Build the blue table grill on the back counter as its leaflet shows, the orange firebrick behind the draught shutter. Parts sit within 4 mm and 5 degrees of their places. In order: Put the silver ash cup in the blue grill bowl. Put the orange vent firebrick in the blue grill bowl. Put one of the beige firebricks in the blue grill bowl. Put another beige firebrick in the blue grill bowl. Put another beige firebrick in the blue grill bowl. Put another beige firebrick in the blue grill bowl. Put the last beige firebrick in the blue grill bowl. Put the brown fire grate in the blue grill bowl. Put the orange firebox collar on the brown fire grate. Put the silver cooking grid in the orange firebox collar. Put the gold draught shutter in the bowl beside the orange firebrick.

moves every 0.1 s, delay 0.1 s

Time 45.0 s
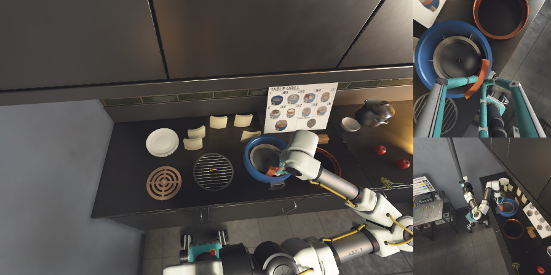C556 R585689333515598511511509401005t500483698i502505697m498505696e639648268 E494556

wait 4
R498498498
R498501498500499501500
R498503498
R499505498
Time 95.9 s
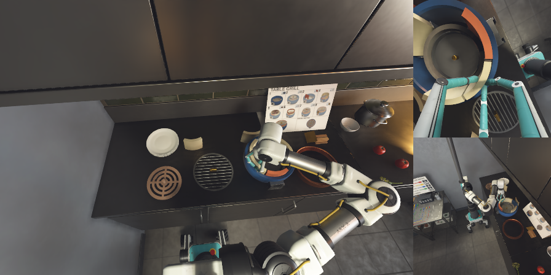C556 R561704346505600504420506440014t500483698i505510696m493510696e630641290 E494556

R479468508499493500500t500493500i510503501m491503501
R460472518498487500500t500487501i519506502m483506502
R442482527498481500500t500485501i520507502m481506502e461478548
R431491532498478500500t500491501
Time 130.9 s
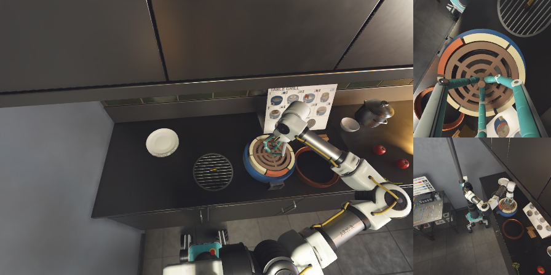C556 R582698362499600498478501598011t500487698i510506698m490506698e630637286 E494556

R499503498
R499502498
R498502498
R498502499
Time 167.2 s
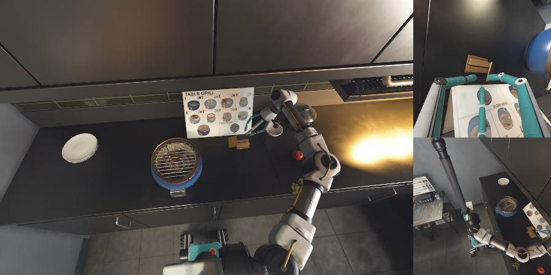C556 R557717406445583488417446511030t500478700i519511699m481511700e602655322 E494556

R478519502512483511500
R485512499508489507500
hold
hold
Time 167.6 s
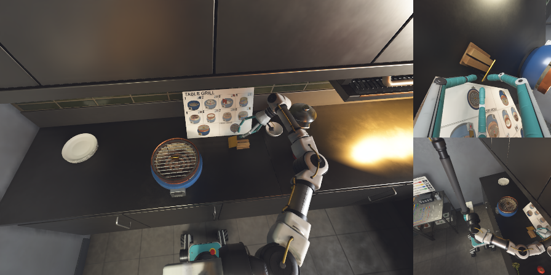C556 R551723407438577486424436489030t500478700i519511699m481511700e599660324 E494556

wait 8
R499498498
hold
hold
R492502496e499500501
R485506495e500502499
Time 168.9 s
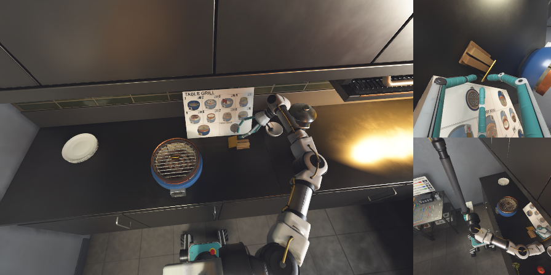C556 R550723407437577486424436488030t500478700i519511699m481511700e599660324 E494556

R482509494e500504499
R482509495e498505500
R482509495
R483508496
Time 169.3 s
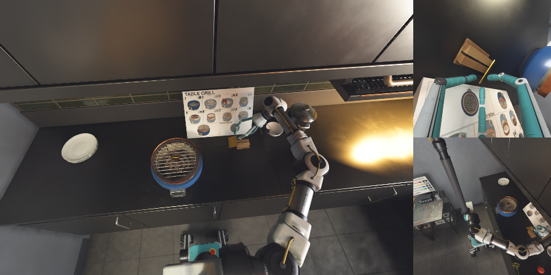C556 R545726405437577487424436488030t500478700i519511699m481511700e600660323 E494556

R488505496
hold
hold
hold
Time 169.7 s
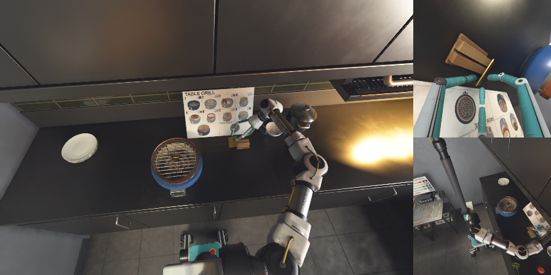C556 R542728405437577486424436488030t500478700i519511699m481511700e600661323 E494556

R498498498t500503500i498499500m502498500
Rt500505500i496498500m504497500
Rt500505500m504497500
Rt500505500i496498500m505498500
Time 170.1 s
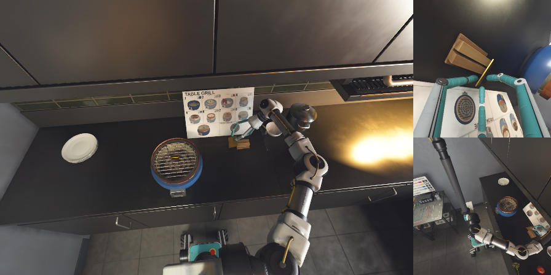C556 R541728405437577486424436488022t500483700i515509699m485508700e600661323 E494556

R499498499t500505500i496498500m505498500
Rt500505500m505498500
Rt500506500i496498500m504497500
Rt500501500m504497500
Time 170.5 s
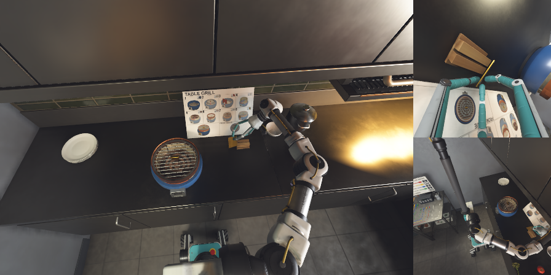C556 R541728405437577486424436488010t500489700i511507699m491505700e600661323 E494556

Rt500498500i497498501m504497500
R499497498i496498501m505498500
Ri496497500m505498500
R499495498i495497500m503498500
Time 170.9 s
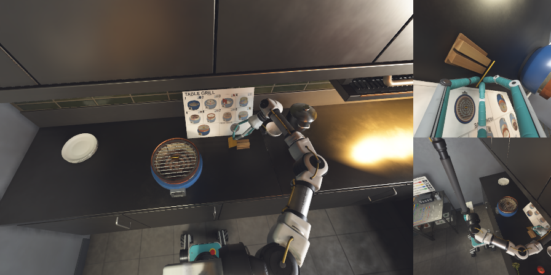C556 R541727405437577486424436488004t500487700i507504700m496503700e600661323 E494556

R499490498t500508497i491495496m508495496
R499484497t500520492i477487488m522487488
R499477496t500530487i464480478m536481478
R499473495t500531485i462479475m538479475
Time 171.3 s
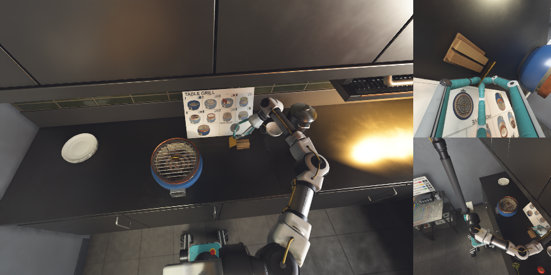C556 R541723404437577486424436488000t500491698i504502699m497501699e601660322 E494556

R499471495t500530486
R500472495
R500480496
hold
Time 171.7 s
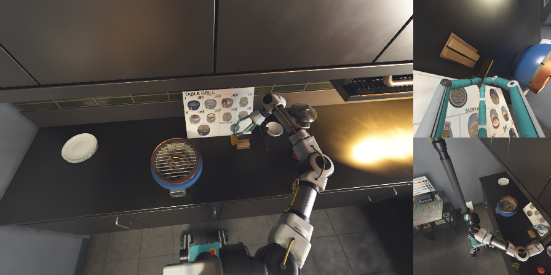C556 R542715403437577487424436488000t500493697i504502699m498502699e603657321 E494556

R499495498
Re497498502
hold
hold
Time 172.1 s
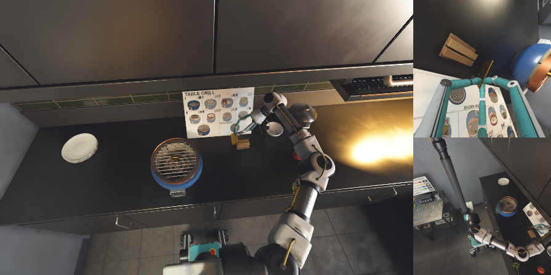C556 R542714403437577487424436488000t500493697i504502699m498502699e603656321 E494556

hold
hold
R499499490500504501500
R500499479501509501500
R502500464501515502500
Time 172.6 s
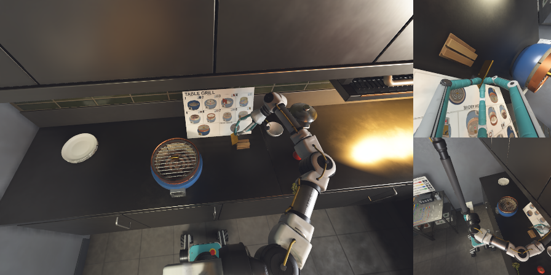C556 R542714402437576488424436490000t500493697i504502699m498502699e608656317 E494556

R503500453501519503500e557501442
R503501445501522505500e557500433
R502502442501523506500
R501502440500523507500
